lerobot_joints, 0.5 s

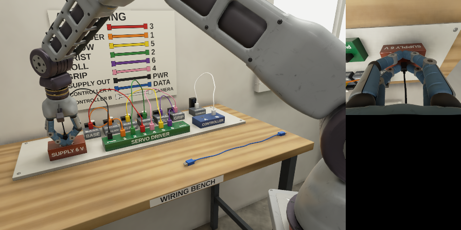R joints 16 48 76 -8 45 -49, 984 -218 72, 16 -15 -98, 77 63 3, 0, tips 18 -7 145, 18 4 145, -18 14 146, -18 -12 146. Torso joints 380. Camera 481 345 376, 24 -91 -34, -97 -24 -4
{"j1.pos": 15.6, "j2.pos": 47.8, "j3.pos": 76.4, "j4.pos": -8.1, "j5.pos": 44.6, "j6.pos": -49.4, "grip.pos": 0, "thumb_x.pos": 18.4, "thumb_y.pos": -6.6, "thumb_z.pos": 144.6, "index_x.pos": 18.4, "index_y.pos": 4.3, "index_z.pos": 144.5, "middle_x.pos": -18.4, "middle_y.pos": 14.2, "middle_z.pos": 146.0, "ring_x.pos": -18.4, "ring_y.pos": -12.0, "ring_z.pos": 145.8, "t1.pos": 380.0}

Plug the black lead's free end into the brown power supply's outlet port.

{"j1.pos": 15.6, "j2.pos": 47.8, "j3.pos": 76.4, "j4.pos": -8.0, "j5.pos": 44.6, "j6.pos": -49.4, "grip.pos": 17, "thumb_x.pos": 18.4, "thumb_y.pos": -18.8, "thumb_z.pos": 146.7, "index_x.pos": 18.4, "index_y.pos": 18.2, "index_z.pos": 146.9, "middle_x.pos": -18.4, "middle_y.pos": 19.3, "middle_z.pos": 146.9, "ring_x.pos": -18.4, "ring_y.pos": -20.4, "ring_z.pos": 146.7, "t1.pos": 379.9}
